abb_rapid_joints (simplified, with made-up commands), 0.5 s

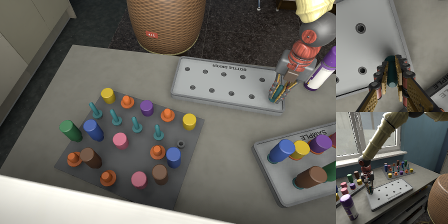R joints -58 40 25 74 0 40 66, 387 575 59, 0 1 -100, 14 99 1, 14. Torso joints 337. Base. Camera 932 406 711, -46 -22 -86, -37 93 -4
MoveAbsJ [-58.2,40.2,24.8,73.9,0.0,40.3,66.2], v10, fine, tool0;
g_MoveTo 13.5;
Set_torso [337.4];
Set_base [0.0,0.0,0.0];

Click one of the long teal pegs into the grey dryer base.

MoveAbsJ [-58.2,42.7,25.3,72.5,-0.2,39.5,66.4], v40, fine, tool0;
g_MoveTo 8.4;
Set_base [-0.1,0.2,0.0];
